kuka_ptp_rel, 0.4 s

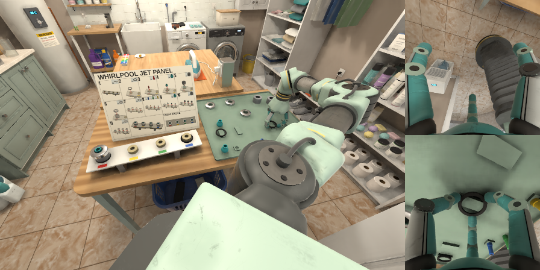R joints 95 115 -108 66 -113 91 -23, 73 -786 21, 0 0 -100, -60 80 0, 49, tips 0 -32 146, 28 16 147, -29 16 146. L joints 111 25 -92 95 -110 117 -58, 483 88 261, 0 0 -100, 0 -100 0, 142, tips 0 82 147, 71 -41 147, -71 -41 147. Torso joints 378. Base. Head -59 45. Camera 65 -73 555, 36 -61 -71, -86 -51 0

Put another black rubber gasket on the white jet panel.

R: PTP_REL {A1 -2.69, A2 0.42, A3 3.87, A4 1.07, A5 -0.67, A6 2.14, A7 -0.39}
R: GRIP(32.2)
R: SET_thumb({thumb_x 0.0, thumb_y 6.3, thumb_z -1.6})
R: SET_index({index_x -7.8, index_y -4.6, index_z -3.1})
R: SET_middle({middle_x 8.4, middle_y -4.9, middle_z -2.5})
L: PTP_REL {A1 0.00, A2 0.09, A3 0.02, A4 0.09, A5 0.00, A6 -0.01, A7 0.00}
